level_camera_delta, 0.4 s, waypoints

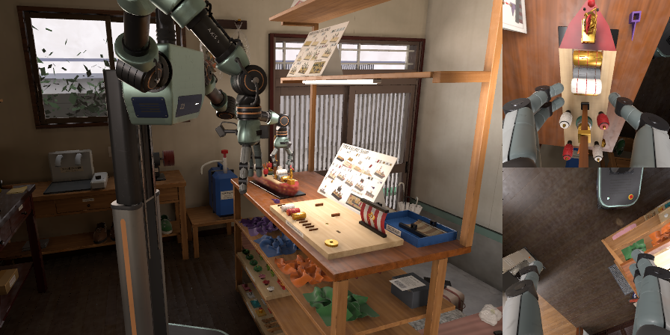R -7 230 832, 0 100 0, 20 0 98, 126, tips 0 -75 146, 12 74 147, -12 74 147. L 161 431 1864, 0 100 0, -90 0 -43, 66, tips 0 42 145, 12 -41 146, -12 -41 147. Base. Camera 593, 0 24 97, 100 1 0

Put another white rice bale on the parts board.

R500500500500500500500 L500544501500500500501t500500500i500500500m500500500 B500500500
